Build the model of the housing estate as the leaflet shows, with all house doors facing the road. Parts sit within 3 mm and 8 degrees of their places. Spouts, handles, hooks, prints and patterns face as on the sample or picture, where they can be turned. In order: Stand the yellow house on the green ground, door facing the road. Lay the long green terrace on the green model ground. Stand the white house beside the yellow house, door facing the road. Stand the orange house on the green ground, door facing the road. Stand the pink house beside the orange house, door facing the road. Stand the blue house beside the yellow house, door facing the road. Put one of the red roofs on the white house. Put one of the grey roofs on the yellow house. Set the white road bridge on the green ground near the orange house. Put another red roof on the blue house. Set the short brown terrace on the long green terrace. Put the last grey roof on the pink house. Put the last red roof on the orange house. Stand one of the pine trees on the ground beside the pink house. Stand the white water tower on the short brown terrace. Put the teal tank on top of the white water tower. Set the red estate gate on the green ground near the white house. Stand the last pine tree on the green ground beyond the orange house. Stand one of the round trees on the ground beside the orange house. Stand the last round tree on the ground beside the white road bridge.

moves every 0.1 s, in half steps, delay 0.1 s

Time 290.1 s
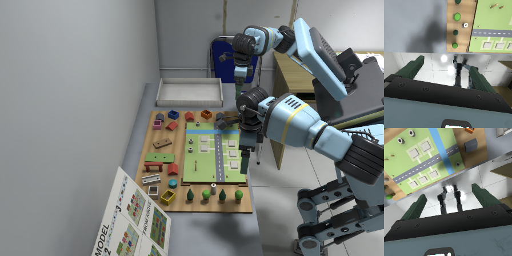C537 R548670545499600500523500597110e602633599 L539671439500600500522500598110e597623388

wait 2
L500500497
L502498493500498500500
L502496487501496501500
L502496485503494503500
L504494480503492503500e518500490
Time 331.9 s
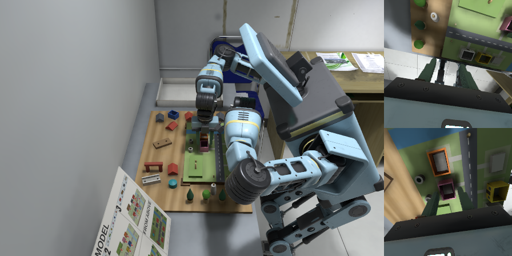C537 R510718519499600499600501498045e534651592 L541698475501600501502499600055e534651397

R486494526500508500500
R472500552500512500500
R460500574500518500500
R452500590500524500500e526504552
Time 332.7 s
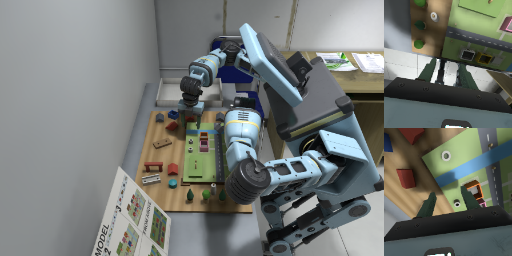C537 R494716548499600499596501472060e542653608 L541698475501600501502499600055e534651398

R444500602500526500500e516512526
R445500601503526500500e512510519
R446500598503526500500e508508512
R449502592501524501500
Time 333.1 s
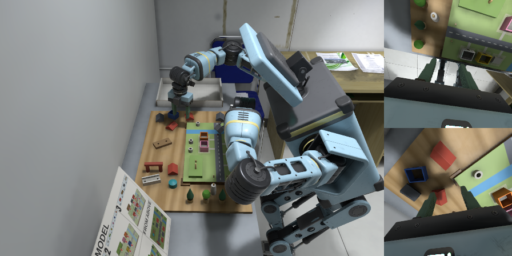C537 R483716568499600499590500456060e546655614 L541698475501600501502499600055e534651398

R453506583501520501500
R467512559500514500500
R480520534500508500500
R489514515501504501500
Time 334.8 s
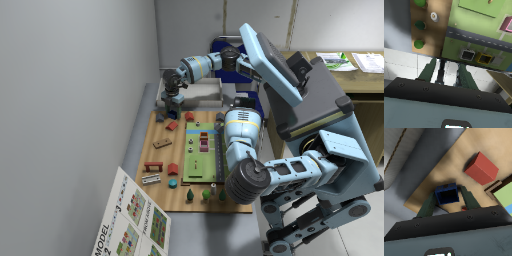C537 R472729587499600500583501444060e544663615 L541698475501600501502499600055e534651398

R500500500500500500481
hold
hold
hold
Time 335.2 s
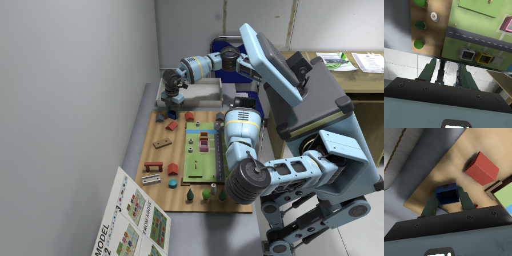C537 R472729587499600500583501444045e544663615 L541698475501600501502499600055e534651398

hold
R500500500500500500495
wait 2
R500480500 L486504502499500501511
R501458499500498500500 L469508507
R510440491500490500500e508470503 L443516514500498500500
R522436480500480500500e515464508 L417522519500496500500
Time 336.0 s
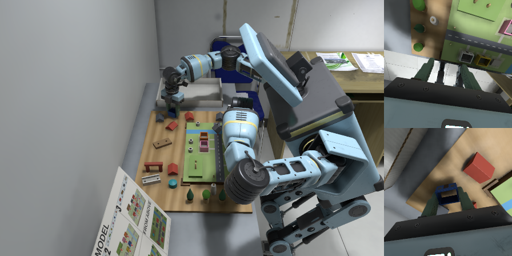C537 R472725587499600500583501444045e545662615 L538699475500600501502499600066e533652398

R544456463500462500500e520474517 L398532522500496500500
R564480445499444499500e523488522 L390540524500496500500
R574496436500434497500e519492518 L387548527501496501500
R578500432500430500500 L385552528501496501500
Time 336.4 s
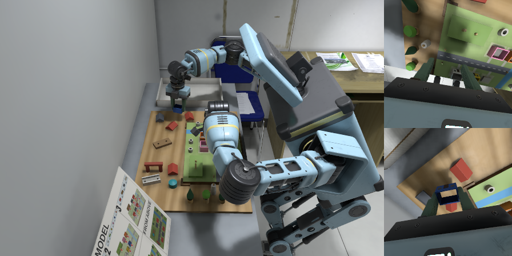C537 R480715581498600500593502464045e549656619 L520705479501600500499500600066e529658404

R581502429500428500500 L385550526501496501500e476528554
R580500430499428499500 L387544527500494503500e479520560
R578500432500430497500 L395536525e481514563
R579500429499430499500 L406528521501496501500
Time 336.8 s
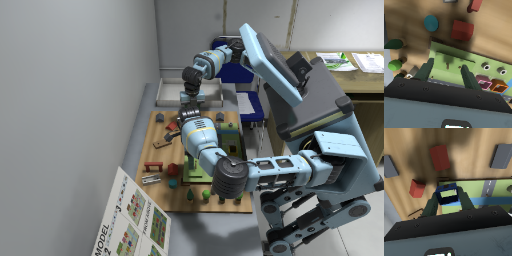C537 R497715566498600500599502516045e552655621 L495716485501600501496499600066e524664415

R580500427499430499500 L431518516
R581502429500428500500 L458512511
R579500429500430500500e479492473 L480504505500500503500
R579500429500430497500e473486465 L493500501
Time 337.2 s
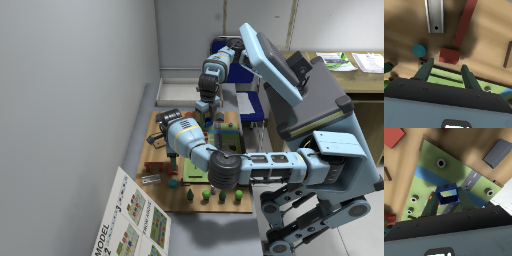C537 R514715551499600500576501564045e550654619 L478722489501600500494500600066e522667426

R580500430500430497500e471484459
R577502433500432500500
R565510441500442500500 L501500501
R552520453499454499500
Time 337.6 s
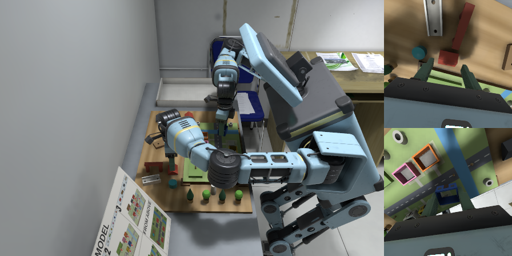C537 R534716534498600500527500596045e544651610 L476722489500600500493500600066e522667426

R531526472499472499500
R515528489499488499500
R503518497
R500506500500500500500
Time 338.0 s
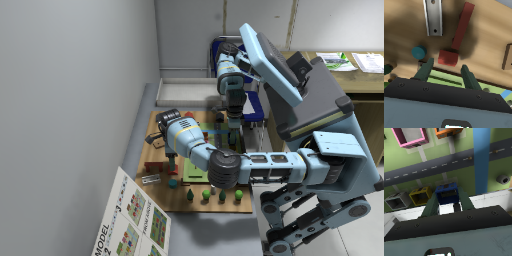C537 R541720527499600500503500600045e539654604 L476722489500600500493500600066e522667426

hold
hold
R500502500 L500508500
R501506501 L500520500
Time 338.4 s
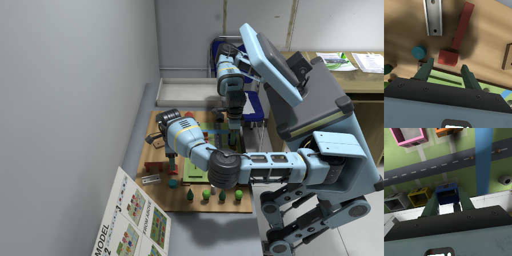C537 R542722527499600499503501600045e538654604 L476722489500600500493500600066e522667426

R501508501 L499536499
R500508500 L499544499
R500508500 L499538499
R500508500 L500524500500500500481
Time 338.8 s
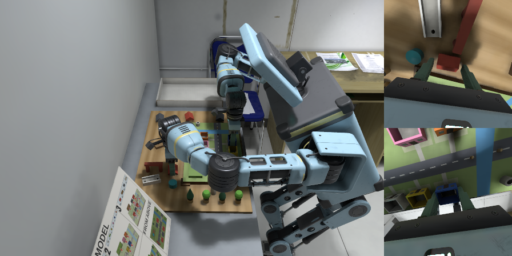C537 R542723527499600499503501600045e538655604 L476730489500600500493500600066e521671426

R501508501 L500512500
R501508501
R501506501 L500502500
hold
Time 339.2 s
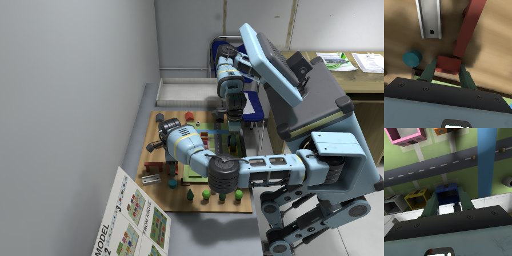C537 R542725527499600499503501600045e538656604 L476732489500600500493500600051e521673426

L500502500500500500495
hold
R501502501500500500510 L500498500
L500482500
L501460501e501476499
L515434502e502460496
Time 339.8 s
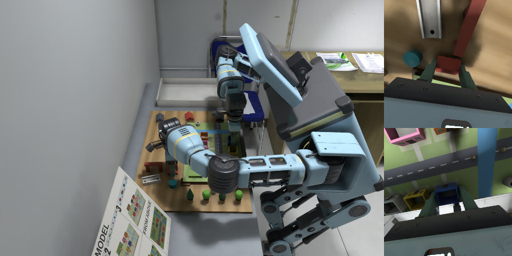C537 R542725527499600499503501600055e538656604 L476730489500600500493500600051e521672426

R500496500 L535422503e506454483
R500480500e506482500 L563440505500502500500e510466472
R499464499e508472503 L592468506499504499500e512480462
R499460499 L609488507501504499500e509488462
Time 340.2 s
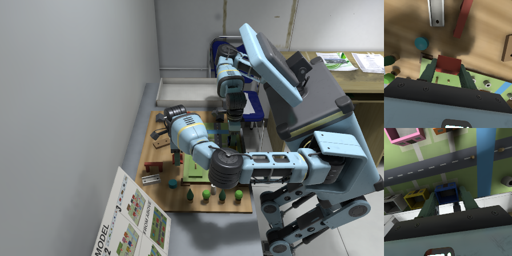C537 R542723527499600499503501600055e538655604 L484716489500600500494500600051e523664422

R500466503500500500511 L620496507501504499500
R498480515 L623500507500506497500
R494494532 L623500507499506499500
R490500560501502499500 L621502509499504499500e503490497
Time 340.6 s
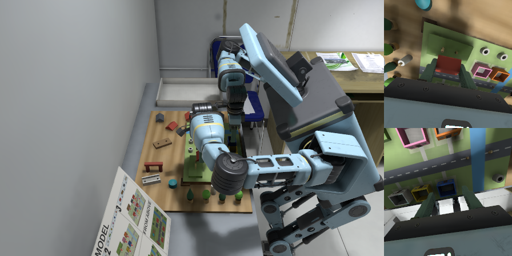C537 R542716528499600499503501600066e541651606 L509714491500600501498499600051e524662415

R486500589501504499500 L619502509501504499500e501488504
R482502608500506500500 L600504509501504499500e499490514
R479502616500506500500 L579508507
R480500618500504500500 L547516504499502499500
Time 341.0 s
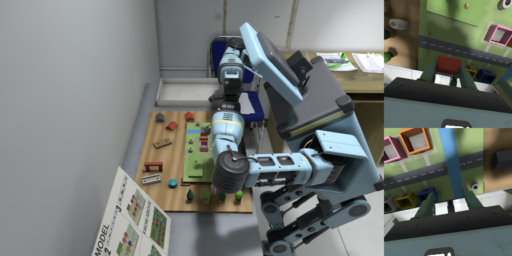C537 R538716546499600499506501600066e553655623 L534714493500600501501499600051e525659416

R480500615501504501500e597526566 L520522501
R480502609503504500500 L506518500
R481504598501504499500
R487514572501504499500
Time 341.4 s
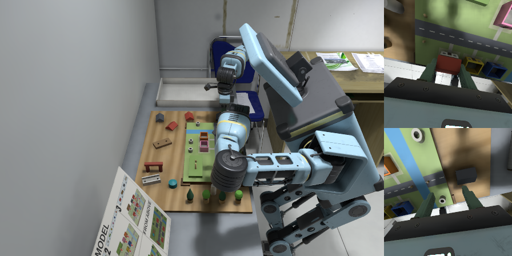C537 R535717569499600499508501600066e575662638 L540718493500600501502499600051e524661417

R492522545
R496516520
R498504504501500501500
hold
